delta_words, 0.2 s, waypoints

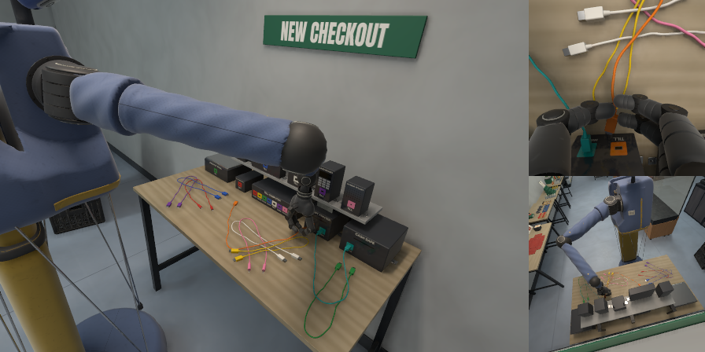R 195 740 968, 0 100 0, -63 0 78, 0, tips 0 -14 158, 15 4 159, -15 12 160. Base. Camera 787, 3 45 89, 100 -6 0

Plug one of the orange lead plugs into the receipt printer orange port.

R right 6 down 9 away 6 tipnear 2 ccw 8 tipright 4t500504498i500497498m500496498 B500500500
